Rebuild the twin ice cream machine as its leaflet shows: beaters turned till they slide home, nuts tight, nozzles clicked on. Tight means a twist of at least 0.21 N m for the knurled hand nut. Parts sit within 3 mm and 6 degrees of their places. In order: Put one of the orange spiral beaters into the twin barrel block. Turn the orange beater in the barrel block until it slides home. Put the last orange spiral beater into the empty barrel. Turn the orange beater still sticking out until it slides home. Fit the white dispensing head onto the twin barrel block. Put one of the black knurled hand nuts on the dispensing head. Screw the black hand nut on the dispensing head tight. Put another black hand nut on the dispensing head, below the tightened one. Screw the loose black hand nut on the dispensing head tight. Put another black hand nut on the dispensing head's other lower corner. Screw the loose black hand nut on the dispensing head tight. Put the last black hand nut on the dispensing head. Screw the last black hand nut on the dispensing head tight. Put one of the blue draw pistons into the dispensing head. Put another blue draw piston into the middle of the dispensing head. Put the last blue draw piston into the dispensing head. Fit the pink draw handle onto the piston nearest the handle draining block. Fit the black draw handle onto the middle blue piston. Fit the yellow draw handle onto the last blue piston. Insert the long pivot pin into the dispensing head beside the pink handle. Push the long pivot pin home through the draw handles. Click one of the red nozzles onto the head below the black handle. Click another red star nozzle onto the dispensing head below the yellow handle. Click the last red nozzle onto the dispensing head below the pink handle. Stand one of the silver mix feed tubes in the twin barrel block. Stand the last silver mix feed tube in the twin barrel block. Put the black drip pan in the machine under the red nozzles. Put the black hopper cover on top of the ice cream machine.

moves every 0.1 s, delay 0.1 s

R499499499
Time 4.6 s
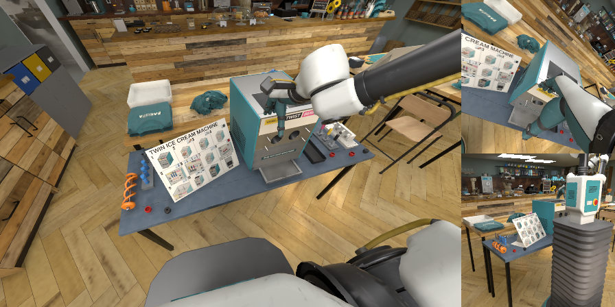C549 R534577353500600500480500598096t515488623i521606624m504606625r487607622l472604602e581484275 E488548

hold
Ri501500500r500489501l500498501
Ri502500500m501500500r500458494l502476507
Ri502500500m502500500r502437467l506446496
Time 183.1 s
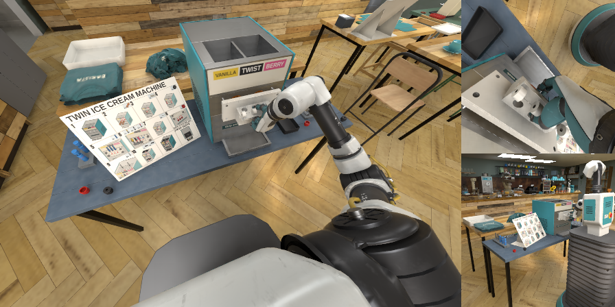C557 R525602367451535580518594470040t517528622i524583626m506583626r490544556l478542551e592596291 E480552

R497497503
R497497504
R497497504
R497496504
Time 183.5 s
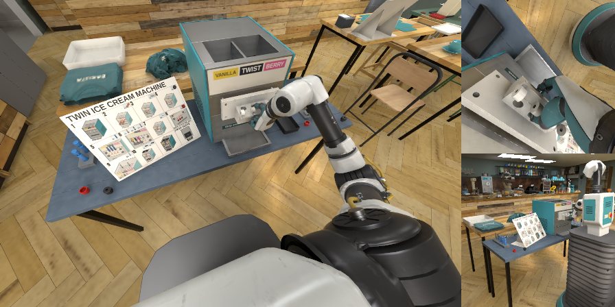C557 R524602369451535580518594470040t517528622i524583626m506583626r490544556l478542551e589598292 E480552

R498496504
R498496504
R497497504
R497497503
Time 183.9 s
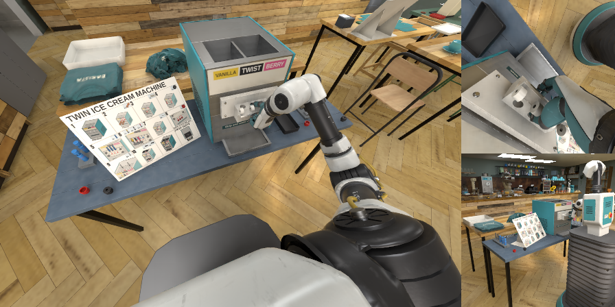C557 R523602371451535580518594470040t517528622i524583626m506583626r490544556l478542551e587599293 E480552

R497497503
R497496503
R497496503
R498497503
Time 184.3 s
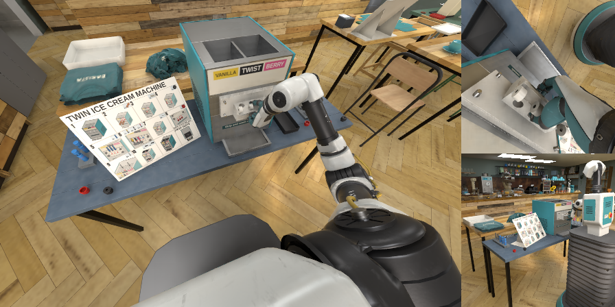C557 R522602373451535580518594470040t517528622i524583626m506583626r490544556l478542551e585600294 E480552

hold
hold
R499497499
hold
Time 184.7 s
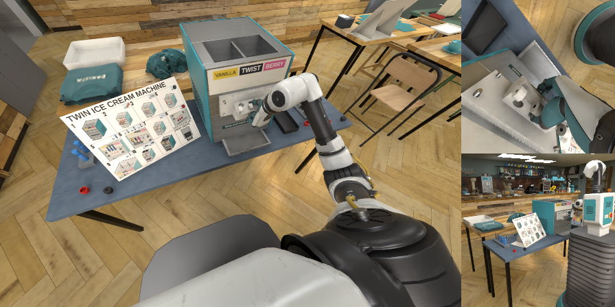C557 R522602373451535580518594470040t517528622i524583626m506583626r490544556l478542551e584600295 E480552

hold
hold
R499497498
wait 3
Rt501519495i499481498m500483496
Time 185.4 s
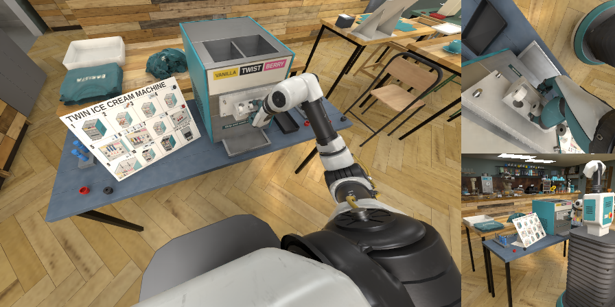C557 R522602373451535580518594470041t517528622i524583626m506584626r490544556l478542551e585600294 E480552

R499498499t500509498i500491500m500491499
Rt500499500i499500500m500501500
Rt500497500i499502500m500502500
Rt500496501i499504500m500504500
R499498499t499480502i500510499m500510499r500498502l500499502
Rt499472502i500515499m500514499r500499503l500499503
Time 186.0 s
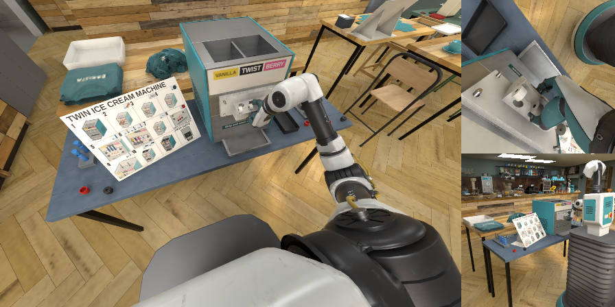C557 R522602373451534580518594471049t517526622i523589626m506589626r490543556l478542551e585600294 E480552

Rt498467501i500508500m500507500r500498506l501498505
Rt499465499i500498500m500499500r500499503l501499503
Rt499488499r500497504l501498503
Rt500502500m500497500r500497505l501499503
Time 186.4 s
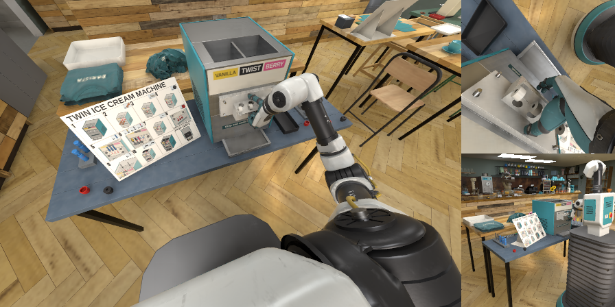C557 R522602373451534580518594471087t514492623i523594625m506595625r490541560l478540556e585600294 E480552

Rt501507501r500498506l501499503
Rt500506501r500499506
R498500502r500500506
Rt500502500r500500506l500500501
Rr500501507
